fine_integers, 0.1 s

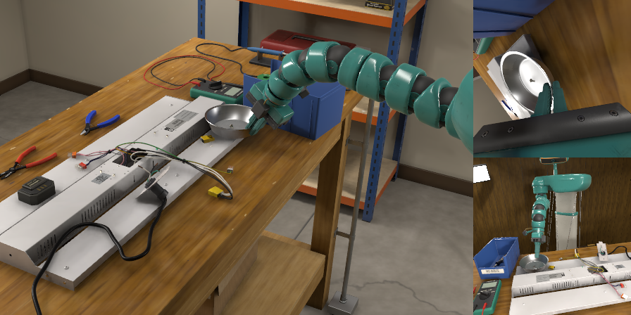R 768 326 52, 45 26 -85, -74 -43 -52, 6. Camera -632 849 808, 82 -29 -49, -31 -95 3
76770,32610,5224,-22900,13183,-3781,582

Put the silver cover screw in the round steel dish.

76724,32572,5418,-22875,13171,-3782,5
